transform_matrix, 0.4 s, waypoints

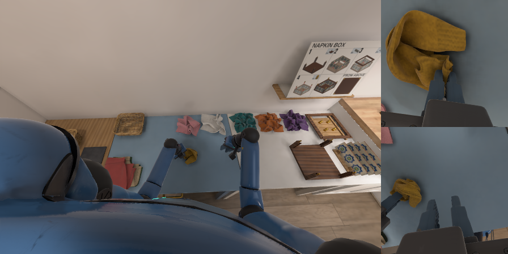R 481 -83 952, 7 32 -94, -3 -95 -32, 22. L 437 168 801, 21 -18 -96, -73 63 -28, 7. Base. Camera 98 19 1690, 54 15 -83, 27 -96 0
right matrix: 0.997 -0.027 0.073 0.481 -0.049 -0.946 0.322 -0.083 0.060 -0.324 -0.944 0.952; gripper: 0.022
left matrix: -0.656 -0.726 0.206 0.437 -0.755 0.630 -0.183 0.168 0.003 -0.276 -0.961 0.801; gripper: 0.007
base: 0.000 0.000 0.000

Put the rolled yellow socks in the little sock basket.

right matrix: 0.997 -0.027 0.072 0.481 -0.049 -0.946 0.322 -0.083 0.060 -0.324 -0.944 0.952
left matrix: -0.484 -0.841 0.244 0.480 -0.875 0.465 -0.134 0.228 0.000 -0.278 -0.961 0.801
